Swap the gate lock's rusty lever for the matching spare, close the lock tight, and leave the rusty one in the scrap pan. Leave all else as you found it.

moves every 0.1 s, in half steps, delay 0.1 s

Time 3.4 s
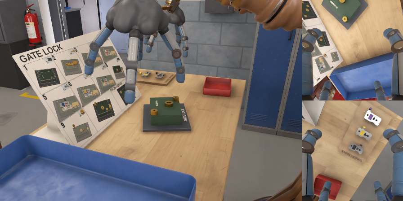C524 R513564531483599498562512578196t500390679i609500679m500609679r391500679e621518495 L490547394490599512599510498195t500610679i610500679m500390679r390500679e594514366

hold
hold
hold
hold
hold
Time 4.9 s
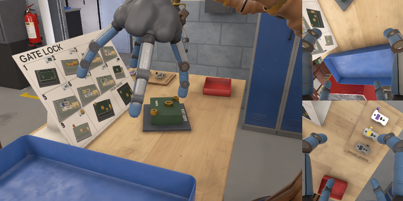C524 R514565520484599499564511576164t500407679i590500679m500590679r410500679e623518491 L492546370468595505594531513195t500610679i610500679m500390679r390500679e612519362

R507502443501504496500t500506500i489500500m500489500r511500500 L514498401495478528500
R505504441501504498500t500507500i489500500m500489500r511500500 L514498403495478528500
R505504441499504497500t500508500i489500500m500489500r511500500 L512498403495478528500
R505502441499504496500t500509500i489500500m500489500r511500500 L514498403493480527500
R507502441499504496500t500509500i489500500m500489500r511500500 L514498403493480527500
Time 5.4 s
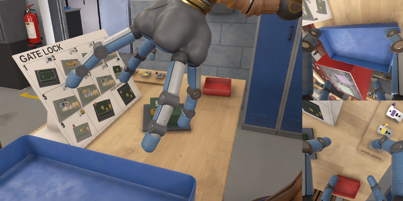C524 R516566504488599499567509573135t500419679i573500679m500573679r427500679e625519487 L495546343446583492579554529195t500610679i610500679m500390679r390500679e631520360

R507504441499504497500t500509500i488500500m500488500r512500500 L514498403495478528500
R507504441499504497500t500509500i488500500m500488500r512500500 L513498405495478528500
R507504443499504496500t500510500i488500500m500488500r512500500 L512498413495480526500
R507504443t500511500i487500500m500487500r513500500 L512500426494484523500
R505504442501504498500t500512500i487500500m500487500r513500500 L508500444496488518500
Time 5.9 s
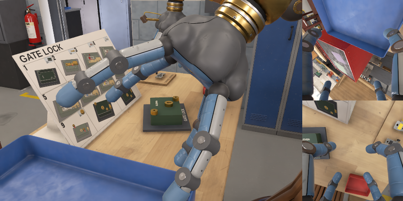C524 R517567488491600500570507571101t500435679i555500679m500555679r445500679e626519484 L497545318430568477558572539195t500610679i610500679m500390679r390500679e644519361

R507504441499504497500t500512500i487500500m500487500r513500500 L506500464498492512500
R507504441499504496500t500513500i487500500m500487500r513500500 L503498484
R507504443499504496500t500513499i487500499m500487499r513500499
R505502442499504497500t500513499i486500499m500486499r514500499
R507502443499504497500t500513500i487500500m500487500r513500500
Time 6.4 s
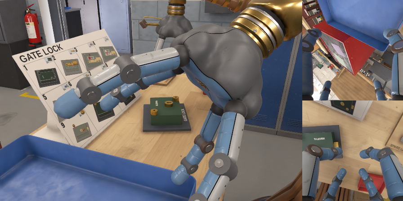C524 R518569472494600500574504568060t500455679i534500679m500534679r466500679e624519483 L498545313428564474553575540195t500610679i610500679m500390679r390500679e646519361

R509504442499504497500t500511500i495500500m500495500r505500500
R507504441499504497500t500512500i495500500m500495500r505500500
R507504443499504497500t500503500i497500499m500497499r503500499
R506506445499504496500t500508496i483500493m500483493r517500493
R505514455499504496500t500502500i499500500m500499500r501500500
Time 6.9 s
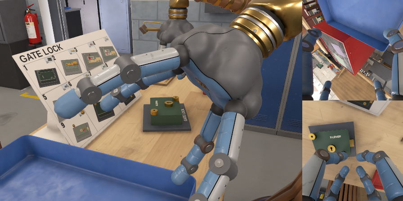C524 R520570455498600501576502565034t500470678i523500677m500523677r477500677e621518482 L498545313428564474553575540195t500610679i610500679m500390679r390500679e646519361

R505522466499504497500t500503501 L502498501
R503526478
R503526491498502499500t500504499i496500498m500496498r504500498
R503518497t500502500i501500500m500501500r499500500
R503512499500502500500
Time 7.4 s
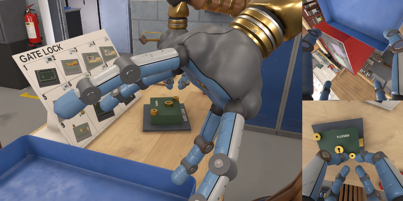C524 R520577450500600500578500563028t500474678i522500677m500522677r478500677e620518482 L498545313428564474553575540195t500610679i610500679m500390679r390500679e646519361

R502506501
Ri502500501m500502501r498500501
hold
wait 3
R504498501 L503496503
hold
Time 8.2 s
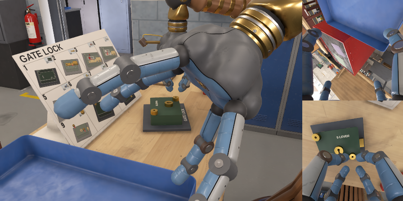C524 R520578450500600500578500562032t500474679i525500679m500525679r475500679e620518481 L498545313428564474553575540195t500610679i610500679m500390679r390500679e646519361

hold
hold
R503516503
R502534501498500499500
R502538501
R502530501
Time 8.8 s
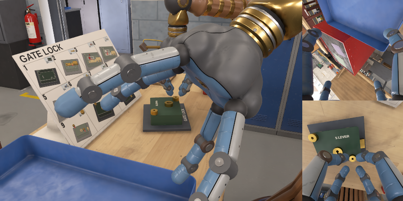C524 R521584450500600500578500562032t500474679i525500679m500525679r475500679e620518481 L498544313428564474553575540195t500610679i610500679m500390679r390500679e646519361

R502524501500498500500
R502518501
R501510503
hold
hold
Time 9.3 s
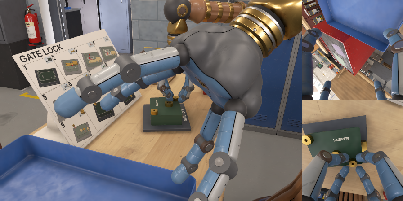C524 R521588450500600500578500563032t500474679i525500679m500525679r475500679e620518481 L498544313428564474553575540195t500610679i610500679m500390679r390500679e646519361

Rt500502500i498500500m500497500r503500500
Rt500505500i496500500m500495500r505500500
Ri495500500m500495500
Rt500505500i495500500m500495500r505500500
Rt500502500i497500499m500497499r503500499
Rt500506497i491500495m500490495r510500495
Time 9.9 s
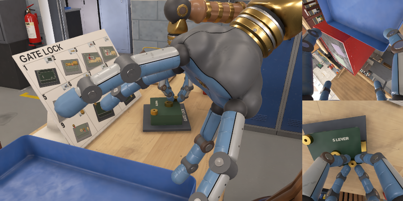C524 R521588450500600500578500563021t500480679i520500679m500520679r480500679e620518481 L498544313428564474553575540195t500610679i610500679m500390679r390500679e646519361

Rt500510494i486500492m500484491r515500491
R502500501500494500500t500511494i485500492m500484491r516500491
R502498501500462500500
R502498501500426500500e492498510
R502498501500408500500m501486492
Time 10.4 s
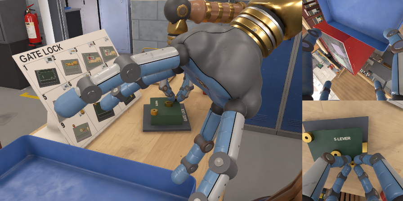C524 R520588450500600500564500577016t500482678i518501677m499517678r482499677e620518482 L498544313428564474553575540195t500610679i610500679m500390679r390500679e646519361

R504498501500406500500t500509495
R504498501500406500500
R504498501500406500500
R504498501500406500500
R504498501500406500500i486498492m502486492r514502492
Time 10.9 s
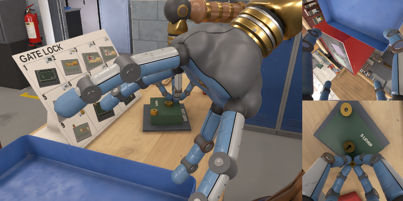C524 R520588450500600500479500598016t500482678i518501677m499517678r482499677e620518483 L498544313428564474553575540195t500610679i610500679m500390679r390500679e646519361

R504498501500408500500
R502498501500408500500
R502498501500406500500e489498513
R504498501500406500500
R504498501500406500500
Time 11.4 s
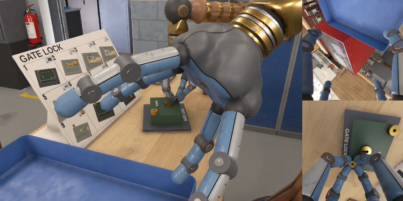C524 R520588450500600500410499544016t500482678i518500677m500518678r482500677e619518484 L498544313428564474553575540195t500610679i610500679m500390679r390500679e646519361

R502498501501406498500
R504498501501408498500
R504498501500408500500
R504498501500406500500
R504498501500406500500
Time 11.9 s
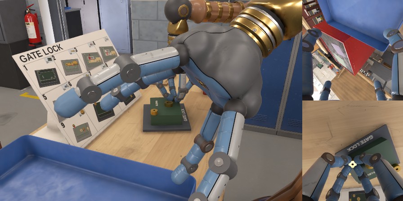C524 R521588450500600500410500457016t500482677i518500677m500518678r482500677e619518486 L498544313428564474553575540195t500610679i610500679m500390679r390500679e646519361

R504498501500406500500e490498516
R502498501500406500500
R501498503500404500500
R504498501500402500500
R504498501500402500500
